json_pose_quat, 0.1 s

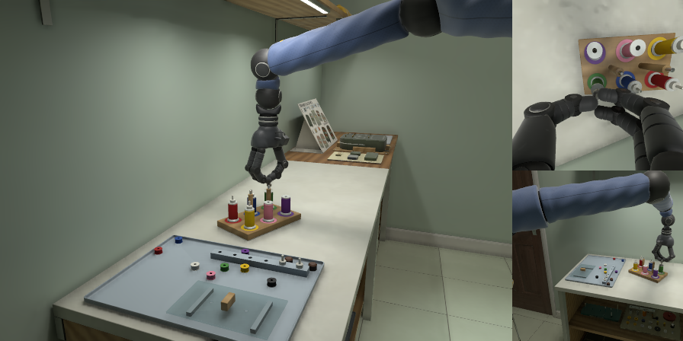R 799 -777 108, 1 2 -100, 54 84 2, 0, tips 0 -11 159, 15 9 160, -15 6 159. Base. Camera 408 299 450, 36 -90 -26, -93 -37 -1
{"arm": {"position": [0.799, -0.777, 0.108], "rotation": [0.002, 0.281, 0.960, 0.009], "gripper": 0.000, "thumb": [0.000, -0.011, 0.159], "index": [0.015, 0.009, 0.160], "middle": [-0.015, 0.006, 0.159]}, "base": [0.000, 0.000, 0.000]}

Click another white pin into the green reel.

{"arm": {"position": [0.800, -0.777, 0.104], "thumb": [0.000, -0.008, 0.157], "index": [0.015, 0.006, 0.159], "middle": [-0.015, 0.006, 0.160]}}
